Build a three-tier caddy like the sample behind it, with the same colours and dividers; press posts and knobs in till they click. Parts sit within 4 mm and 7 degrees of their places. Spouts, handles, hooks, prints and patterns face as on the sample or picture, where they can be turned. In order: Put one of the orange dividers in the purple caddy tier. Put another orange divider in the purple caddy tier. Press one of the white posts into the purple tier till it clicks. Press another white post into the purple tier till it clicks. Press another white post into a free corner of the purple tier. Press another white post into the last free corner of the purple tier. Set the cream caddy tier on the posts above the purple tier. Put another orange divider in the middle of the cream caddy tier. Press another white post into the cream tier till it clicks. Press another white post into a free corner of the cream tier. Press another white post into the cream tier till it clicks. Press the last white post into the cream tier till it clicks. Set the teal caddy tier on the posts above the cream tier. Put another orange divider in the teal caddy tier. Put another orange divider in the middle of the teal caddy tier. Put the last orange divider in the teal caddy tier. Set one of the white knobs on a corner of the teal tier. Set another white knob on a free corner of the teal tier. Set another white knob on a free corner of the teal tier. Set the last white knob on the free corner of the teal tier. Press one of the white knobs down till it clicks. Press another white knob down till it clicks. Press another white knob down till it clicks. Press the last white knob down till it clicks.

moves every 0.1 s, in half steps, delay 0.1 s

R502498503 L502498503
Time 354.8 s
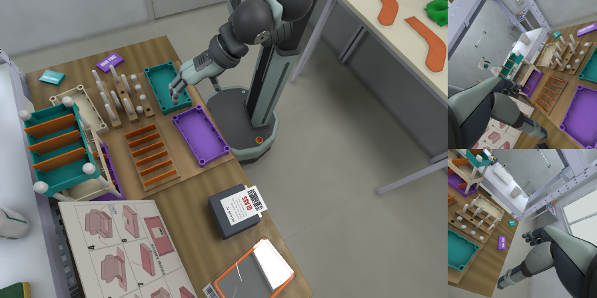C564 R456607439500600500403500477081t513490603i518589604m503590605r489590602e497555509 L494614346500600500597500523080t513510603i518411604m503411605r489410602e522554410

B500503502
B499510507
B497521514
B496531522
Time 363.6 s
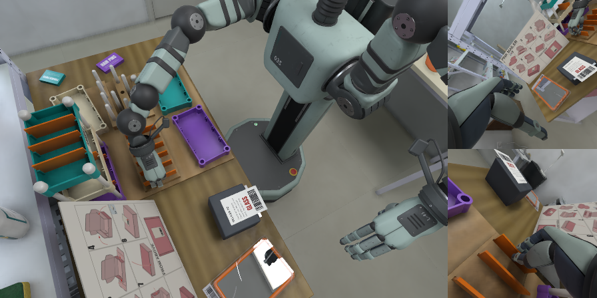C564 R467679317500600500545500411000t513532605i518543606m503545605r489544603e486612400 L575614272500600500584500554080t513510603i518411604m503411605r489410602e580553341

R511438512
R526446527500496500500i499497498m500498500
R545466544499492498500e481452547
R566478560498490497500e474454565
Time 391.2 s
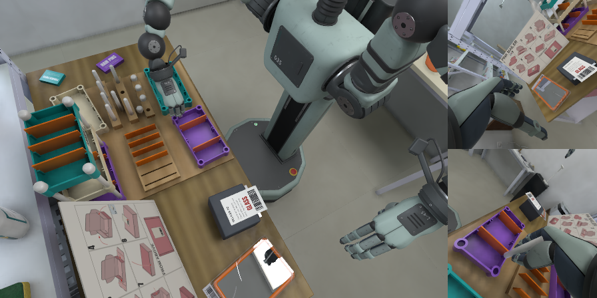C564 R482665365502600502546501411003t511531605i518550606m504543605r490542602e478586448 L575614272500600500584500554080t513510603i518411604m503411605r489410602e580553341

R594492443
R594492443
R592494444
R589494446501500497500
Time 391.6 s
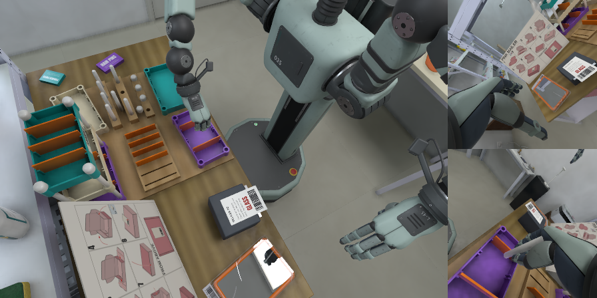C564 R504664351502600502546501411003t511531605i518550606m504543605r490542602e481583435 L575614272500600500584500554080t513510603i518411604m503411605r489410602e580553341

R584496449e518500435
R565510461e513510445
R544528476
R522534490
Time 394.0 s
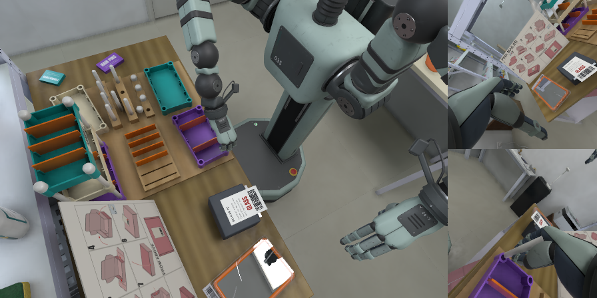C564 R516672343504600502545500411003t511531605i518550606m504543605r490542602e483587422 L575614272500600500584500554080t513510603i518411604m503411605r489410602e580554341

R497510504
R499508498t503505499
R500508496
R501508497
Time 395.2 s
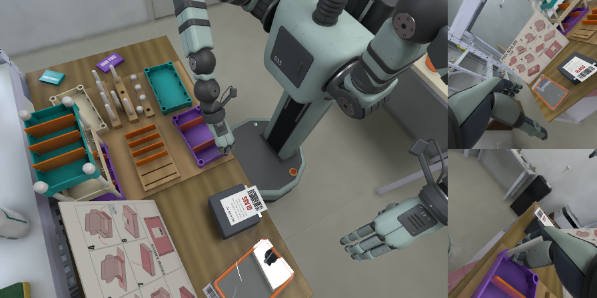C564 R515676343504600502545500411003t513531605i518550605m504543605r490542602e482590420 L575614272500600500584500554080t513510603i518411604m503411605r489410602e580554341

R502518503t500501500i500499500
R501522506499500498500t500499500i500501500
R504522507i500502500m500501500r500501500
R504518507t501498500m500502500r500502500
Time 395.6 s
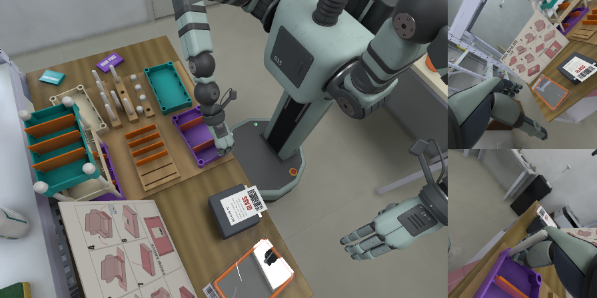C564 R515680343505600501545499411004t512531605i518550606m504543605r490542602e481593419 L575614272500600500584500554080t513510603i518411604m503411605r489410602e580554341

R503510505t501498500i500501500
Rt501496500i500503500m500505501r500504500
Rt501492500i500508500m500511501r500507500
Rt501489499i500512500m500516501r500511500
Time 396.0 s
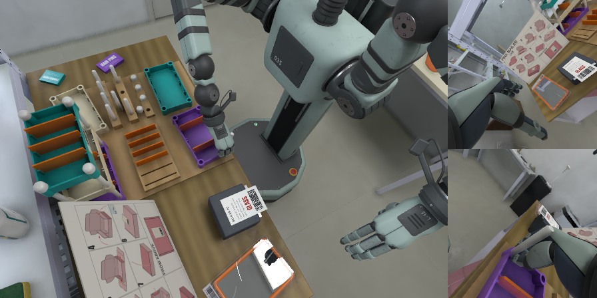C564 R515681343505600501545499411007t512528605i518552605m504544603r490545602e481593419 L575614272500600500584500554080t513510603i518411604m503411605r489410602e580554341

Ri500513500m500518502
Rt500497500i500506500m500517503r500509500
Ri500499500m500514503r500509501
Rt499502500i500495500m500500501r500511501
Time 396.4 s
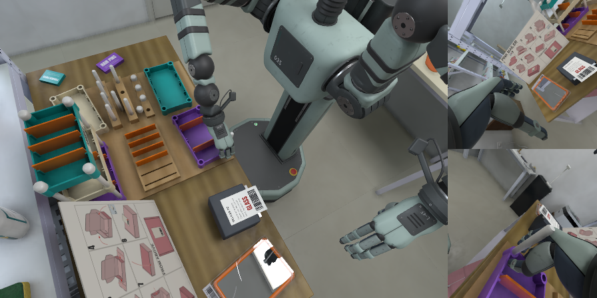C564 R515682343505600501545499411031t513519604i518564605m504562605r490552601e481593419 L575614272500600500584500554080t513510603i518411604m503411605r489410602e580554341

Ri500495500m500495500r499510502
Rm500493500r500502500
R501500502i500498500r500498500
R502504503
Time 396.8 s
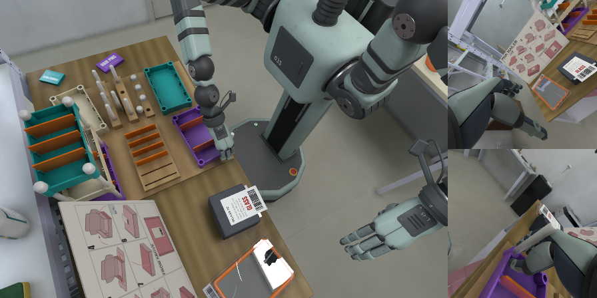C564 R515682343505600502545499411025t512521604i518558605m504558605r490560602e481594418 L575614272500600500584500554080t513510603i518411604m503411605r489410602e580554341

R502510503r500498500
hold
hold
hold
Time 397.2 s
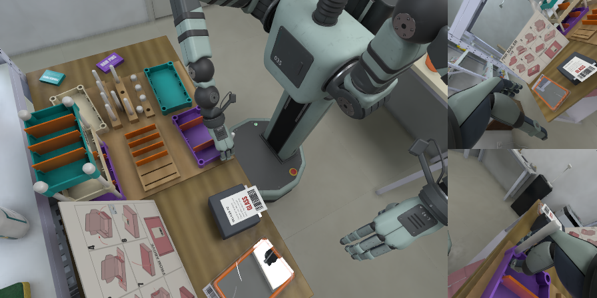C564 R516683343505600502545499411024t512521604i518558605m504557605r490558602e481594418 L575614272500600500584500554080t513510603i518411604m503411605r489410602e580554341

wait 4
R500506504
R501510506
R502508503
hold
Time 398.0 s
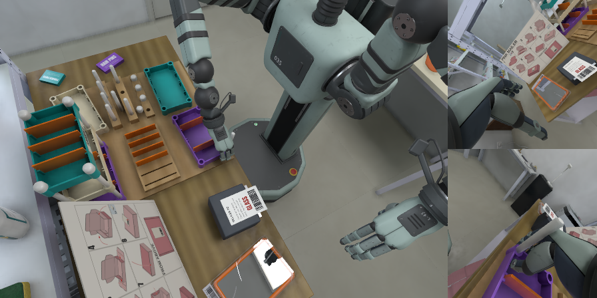C564 R516685344505600502545499411024t512521604i518558605m504557605r490558602e480595418 L575614272500600500584500554080t513510603i518411604m503411605r489410602e580554341

hold
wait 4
R502506503
R503510505
R500508504
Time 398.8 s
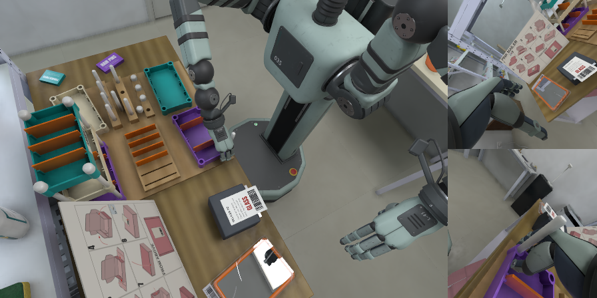C564 R516686344505600502545499411024t512521604i518558605m504557605r490558602e480596417 L575614272500600500584500554080t513510603i518411604m503411605r489410602e580554341

R500502504
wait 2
Rt501500500
hold
Ri500499500
Rt501500501
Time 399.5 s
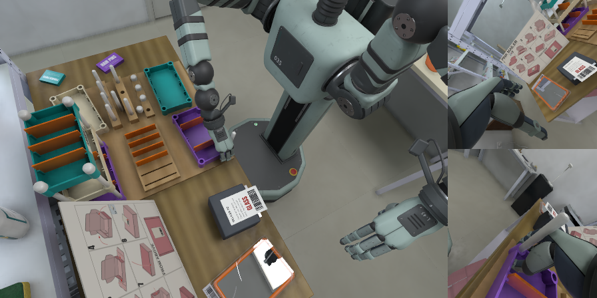C564 R516686344505600502545499411024t512521605i518558605m504557605r490558602e480596417 L575614272500600500584500554080t513510603i518411604m503411605r489410602e580554341

hold
Ri500498500
Rt501499500i500499500m500501500r500501500
R498500501
R496498500t501498500
R496494500t500499500
R496488500
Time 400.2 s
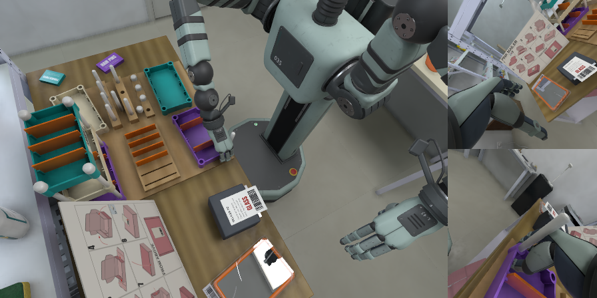C564 R515686343505600502545499411026t513520605i518558606m504558605r490559602e480596417 L575614272500600500584500554080t513510603i518411604m503411605r489410602e580554341

R496478500i499500500
R497468499i500501500
R500460500i500501500e502482512
R501458502
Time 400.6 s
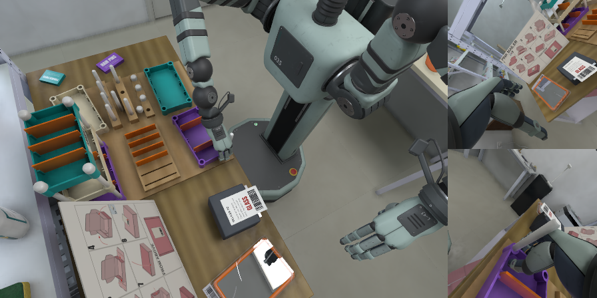C564 R514680343505600501545499411026t513520605i518559606m504558605r490559602e481593419 L575614272500600500584500554080t513510603i518411604m503411605r489410602e580553341

R499466503
R499476503
R501488502
hold
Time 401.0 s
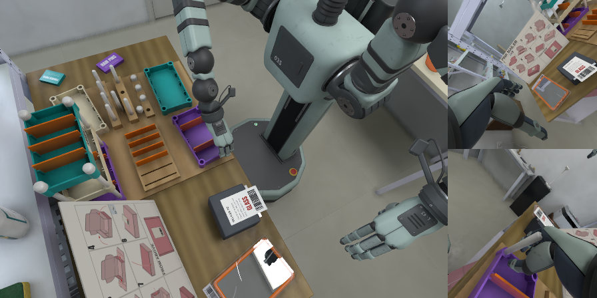C564 R514675343505600501545499411026t513520605i518559606m504558605r490559602e482590421 L575614272500600500584500554080t513510603i518411604m503411605r489410602e580553341

hold
hold
hold
hold
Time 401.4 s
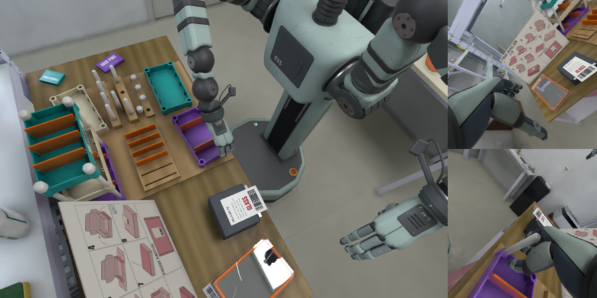C564 R514675343505600501545499411026t513520605i518559606m504558605r490559602e482590421 L575614272500600500584500554080t513510603i518411604m503411605r489410602e580553341

hold
hold
hold
hold
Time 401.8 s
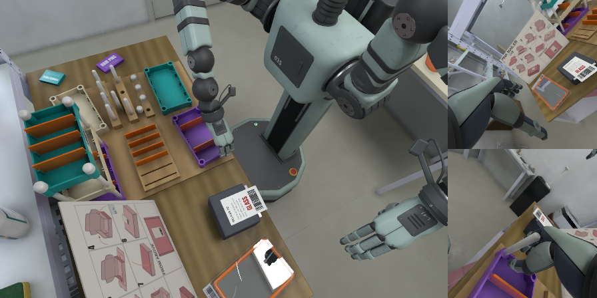C564 R514675343505600501545499411026t513520605i518559606m504558605r490559602e482590421 L575614272500600500584500554080t513510603i518411604m503411605r489410602e580553341

hold
hold
R507500505498500505500t500502500i500499500m500499500
R516500507498500508500t500505500i500495500m500496500r500496500
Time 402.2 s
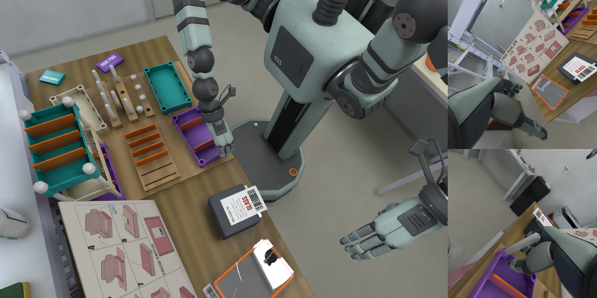C564 R514675343505600501545499411026t513520605i518559606m504558605r490559602e482589421 L575614272500600500584500554080t513510603i518411604m503411605r489410602e580553341

R517502506498498508500t500506500i500494500m500495500r500495500
R511504503t500506500i500494500m500495500
R504504503t500506500i500494500m500495500r500495500
Rt500505500i500494500m500495500r500495500
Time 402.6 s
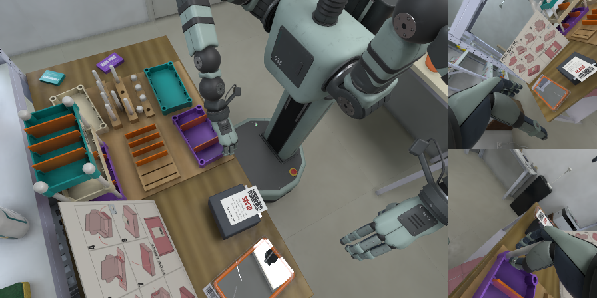C564 R517676343500600500546500411014t513526605i518553606m504553605r490555602e483588420 L575614272500600500584500554080t513510603i518411604m503411605r489410602e580553341

Rt500506500i500494500m500495500r500495500
Rt500501500i500498500m500495500r500495500
Ri500499499m500495500r500495500
Rt500500499m500495500r500495500
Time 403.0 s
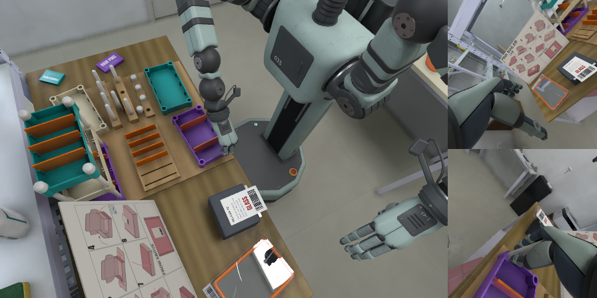C564 R517676344500600500546500411008t513528605i518550606m504547605r490549602e483588420 L575614272500600500584500554080t513510603i518411604m503411605r489410602e580553341

Rt500505499i500496499m500500499r500494500
Rt501510498i500494499m500500499r500495500
Rt501514496i499492498m500499499
Rt502514495i499490497m500498499
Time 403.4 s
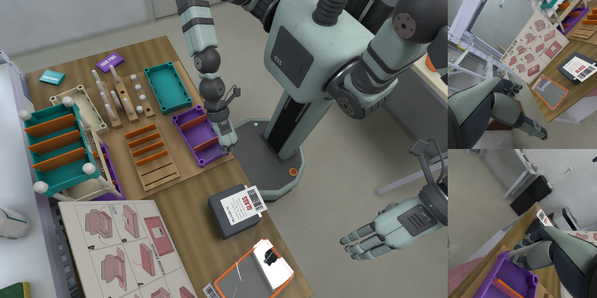C564 R517676344500600500546500411005t512530605i518549606m504545605r490542602e483588420 L575614272500600500584500554080t513510603i518411604m503411605r489410602e580553341

hold
hold
R501504502i499489496
R502510503t502509497i499492497
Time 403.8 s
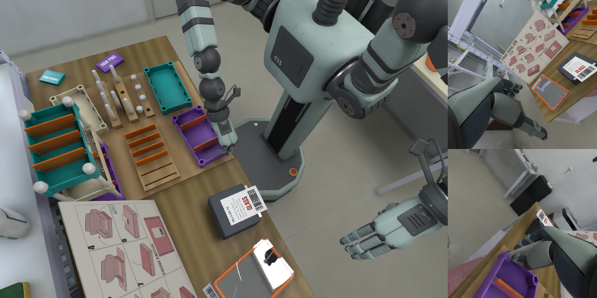C564 R517676344500600500546500411004t512530605i518549606m504545604r490541602e483589420 L575614272500600500584500554080t513510603i518411604m503411605r489410602e580553341

R502518503t501503499i500498499m500499500
R501526506t500501500i500501500m500501500
R501528506t501500500i500502501r500501500
R502528508m500502500r500502500
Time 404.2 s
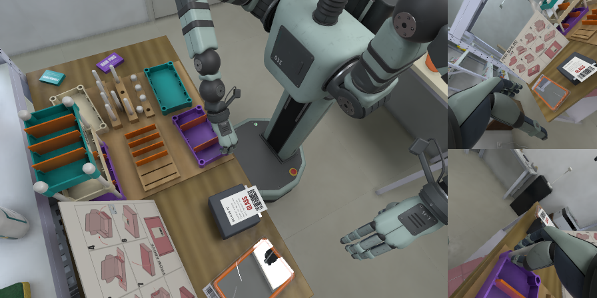C564 R517678343500600499546499411007t511527605i518549606m504545604r490541602e482590419 L575614272500600500584500554080t513510603i518411604m503411605r489410602e580553341

R502528508t501501499i500502500m500502500
R498526508t501500499i500503499m500504500r500504500
Rt501497499i500507499m500508500r500507500
Rt502494499i500508499m500510501r500511500
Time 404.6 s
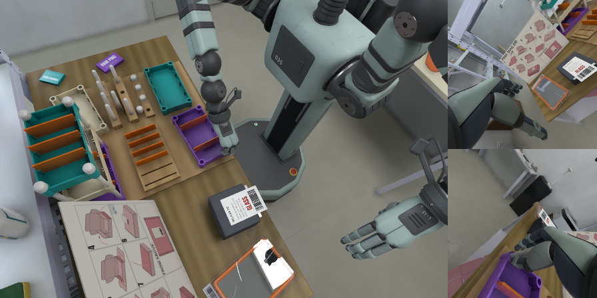C564 R518679343500600499546499411012t511525605i518552606m504548604r490544602e483590418 L576614272500600500584500554080t513510603i518411604m503411605r489410602e580554341

Rt502493499i500505500m500508501r500508500
Rt501497500i500502500r500509500
hold
Rt500502501
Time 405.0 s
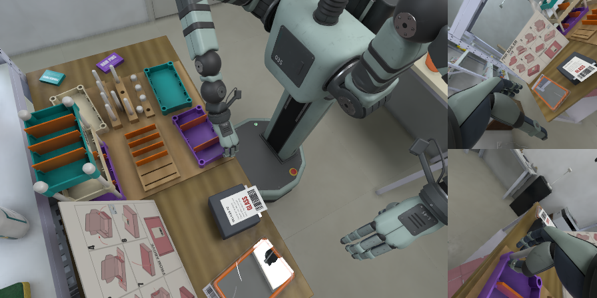C564 R518679343500600499546499411026t513519604i518558606m504557605r490555602e482590418 L576614272500600500584500554080t513510603i518411604m503411605r489410602e580554341

hold
hold
R498510505
R501494502
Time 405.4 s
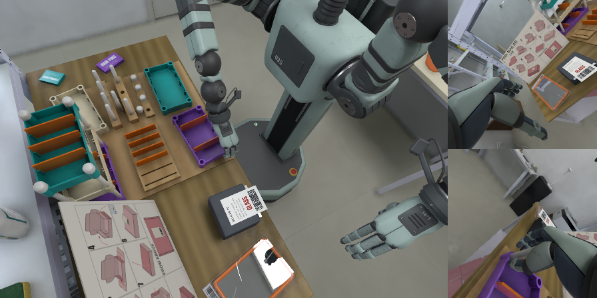C564 R518678343500600500546500411024t513521605i518558606m504557605r490558602e483590418 L575614272500600500584500554080t513510603i518411604m503411605r489410602e580554341

R502482499
R500468500
R502442503
R502420503e512460530
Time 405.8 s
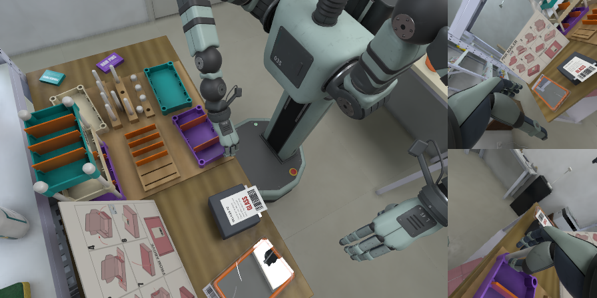C564 R518672343500600500546500411024t513521605i518558606m504557605r490558602e484585420 L575614272500600500584500554080t513510603i518411604m503411605r489410602e580554341

R501412502e515460531
R497418502e515464531
R485442506e507476528
R467468514
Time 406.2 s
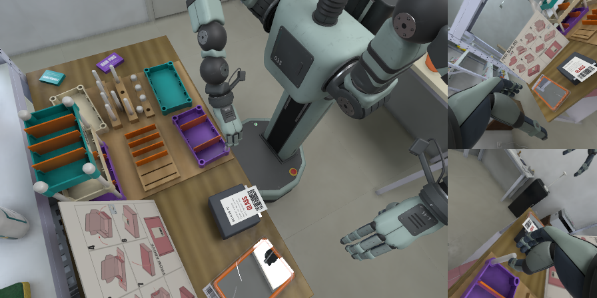C564 R517656343500600500546500411024t513521605i518558606m504557605r490558602e487578427 L575614272500600500584500554080t513510603i518411604m503411605r489410602e580554341

R440488524
R418496534
R405502539
R399502541
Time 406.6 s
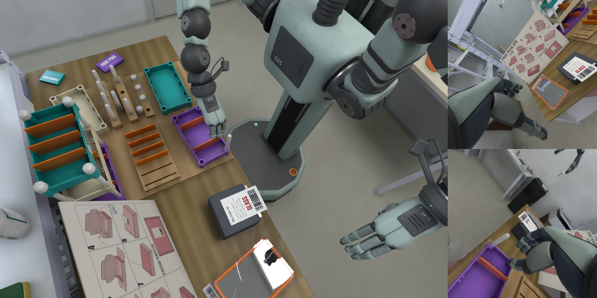C564 R501654349500600500546500411024t513521605i518558606m504557605r490558602e484579436 L575614272500600500584500554080t513510603i518411604m503411605r489410602e580554341

R397502542
R397502542
R398502539
R398502539
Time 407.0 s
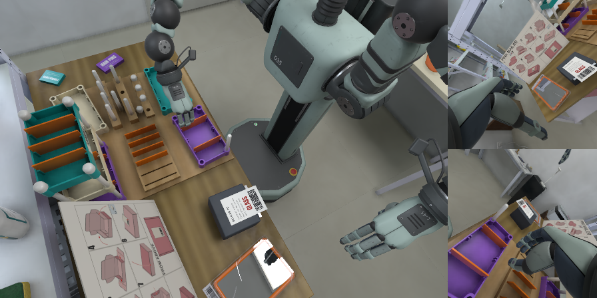C564 R479655358500600500546500411024t513521605i518558606m504557605r490558602e481582444 L575614272500600500584500554080t513510603i518411604m503411605r489410602e580554341

R396502540
R396502540
R396500540
R397500542
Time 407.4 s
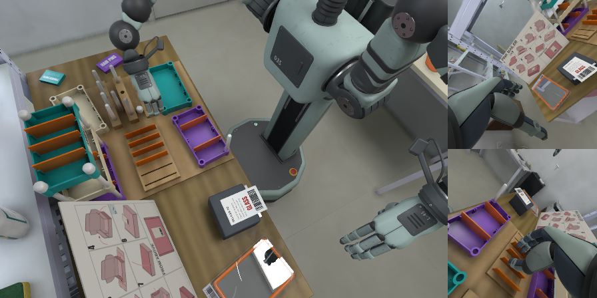C564 R456655366501600500546500411024t513521605i518558606m504557605r490558602e478586445 L575614272500600500584500554080t513510603i518411604m503411605r489410602e580554341

R401500540
R408502536
R431508527
R453516519
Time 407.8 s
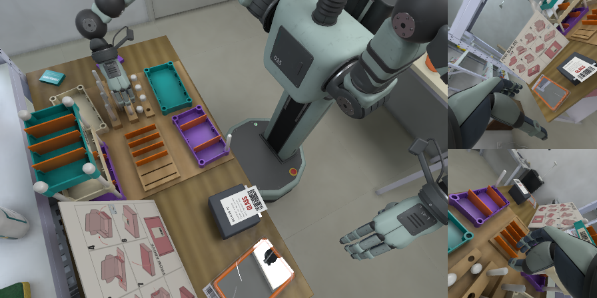C564 R437656373501600500546500411024t513521605i518558606m504557605r490558602e475592442 L575614272500600500584500554080t513510603i518411604m503411605r489410602e580554341

R476522511
R494524506
R501516502
hold
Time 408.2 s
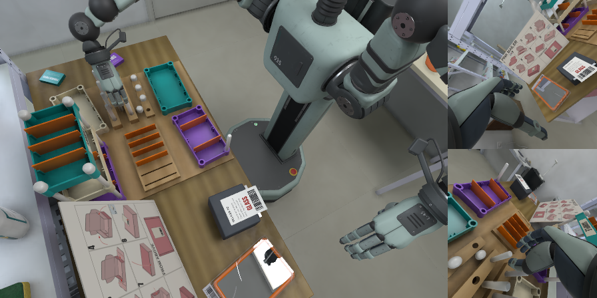C564 R434661374501600500546500411024t513521605i518558606m504557605r490558602e474595440 L575614272500600500584500554080t513510603i518411604m503411605r489410602e580554341

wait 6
R503498501
hold
R504498500
hold
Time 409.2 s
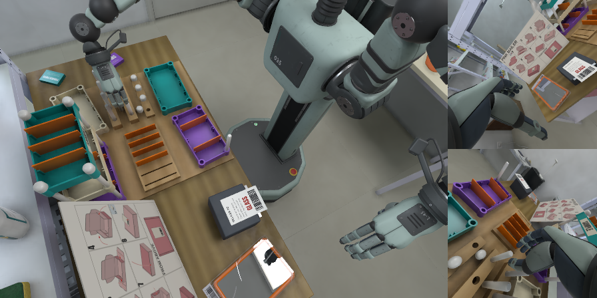C564 R434661374500600500546500411024t513521605i518558606m504557605r490558602e474595440 L575614272500600500584500554080t513510603i518411604m503411605r489410602e580554341

hold
hold
R505510504
R507524508
R506544506
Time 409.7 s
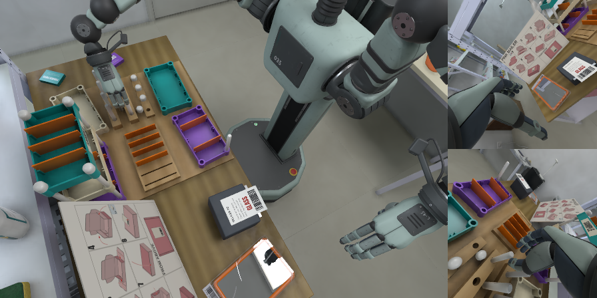C564 R435663374500600500546500411024t513521605i518558606m504557605r490558602e474596441 L575614272500600500584500554080t513510603i518411604m503411605r489410602e580554341

R502560503t500503500i500497500m500498500r500498500
R504568503t500506500i500494500m500495500r500495500
R502566503i500494500
R504552503t500506500i500494500m500495500r500495500
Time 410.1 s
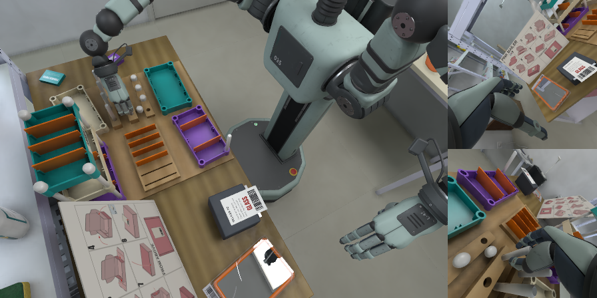C564 R435676375501600500546500411015t513526605i518553606m504553605r490554602e472602440 L575614272500600500584500554080t513510603i518411604m503411605r489410602e580554341

R503532501t499506500i500494500m500495500r500495500
R503514501t499506500i500494500m500495500r500495500
Rt500500499i500493499m500495500r500495500
Ri500499499m500495500r500495500
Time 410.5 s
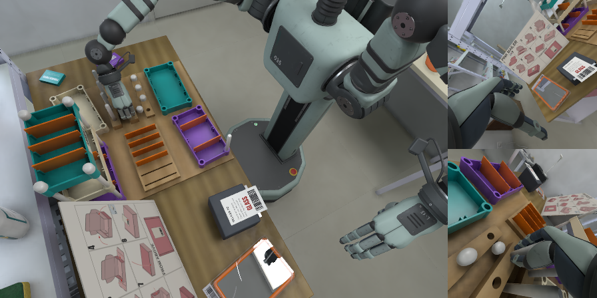C564 R435681375500600500546500411007t512528606i518549606m504548605r490549602e471605440 L575614272500600500584500554080t513510603i518411604m503411605r489410602e580554341

R500498500m500495500r500495500
R500486500t501504499i500497499m500500499r500494500
R503468501t501509498i499494499m500500499r500495500
R506442499t500511497i499492498m500500499
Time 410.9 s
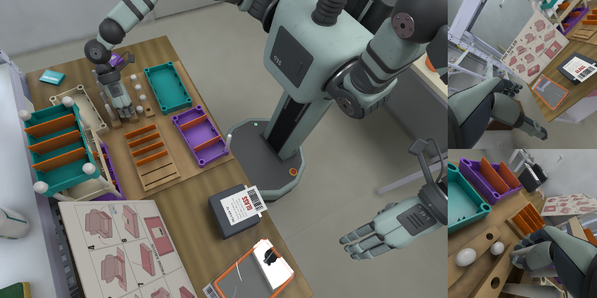C564 R435678374500600500546500411006t513528605i518548606m504546605r490542602e471603440 L575614272500600500584500554080t513510603i518411604m503411605r489410602e580554341

R513424495
R530428481m500498499e513464507
R550446467t502509498
R573472450
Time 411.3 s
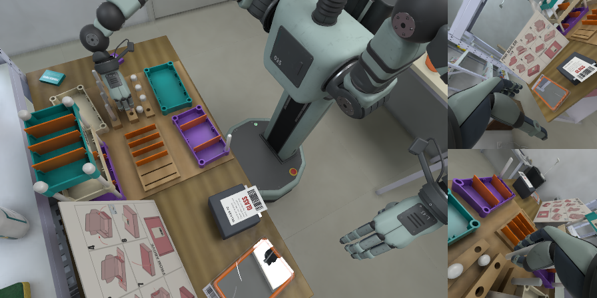C564 R442664369500600500546500411005t511529604i518547606m503546605r490541602e474595442 L575614272500600500584500554080t513510603i518411604m503411605r489410602e580554341

R588492439502500499500
R596502435
R596502435501500497500
R597504436
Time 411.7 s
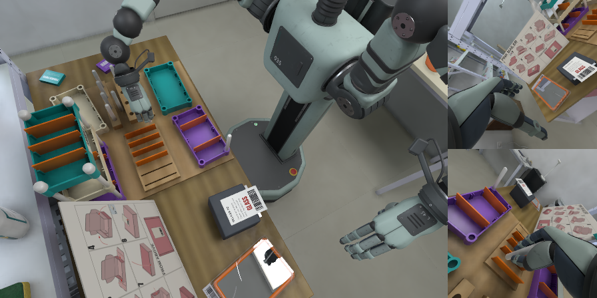C564 R460664357501600501546501411005t512529605i518548606m503545605r490541602e476591437 L575614272500600500584500554080t513510603i518411604m503411605r489410602e580554341

R597504436e506500462
R596504435e510502456
R596502435501500497500e514502447
R596504437e516504443
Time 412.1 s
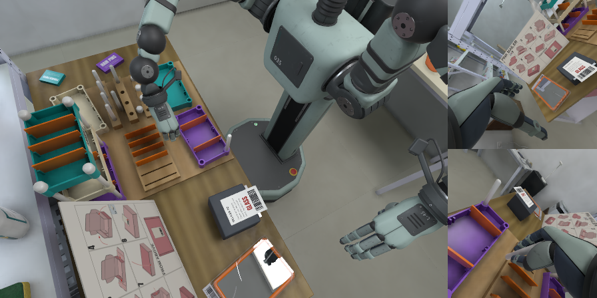C564 R483665341503600502546501411005t512529605i518548606m503545605r490541602e479590428 L575614272500600500584500554080t513510603i518411604m503411605r489410602e580554341

R590504440
R572508453
R552510466500500500500
R529518482
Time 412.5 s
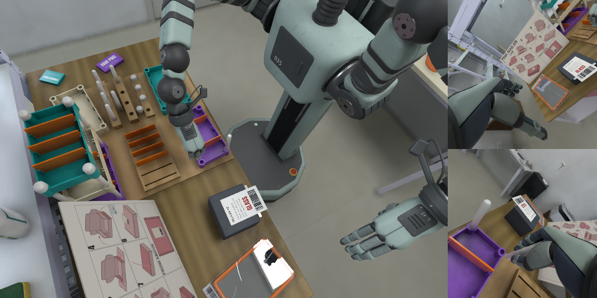C564 R497668332503600503546501411005t512529605i518548606m503545605r490541602e483591418 L575614272500600500584500554080t513510603i518411604m503411605r489410602e580554341

R511524496
R502518503
hold
hold
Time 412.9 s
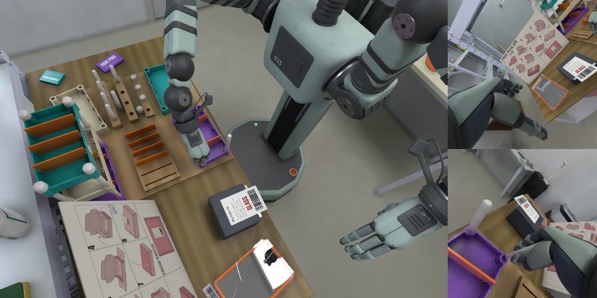C564 R497671331503600503546501411005t512529605i518548606m503545605r490541602e482593416 L575614272500600500584500554080t513510603i518411604m503411605r489410602e580554341

hold
hold
hold
R499498503
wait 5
R499498503
Rm500499500
hold
hold
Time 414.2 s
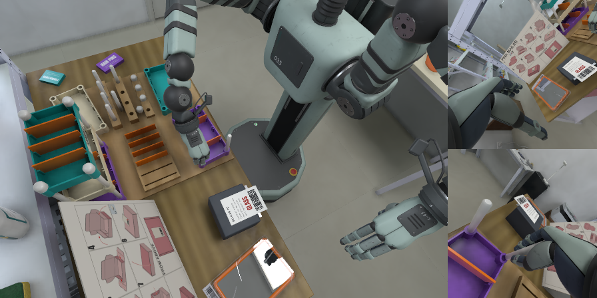C564 R497671331503600503546501411005t512529605i518548606m503546605r490541602e482593416 L575614272500600500584500554080t513510603i518411604m503411605r489410602e580554341

R502502503
R502506508
R503508510
R501508506499502503500
R500508500
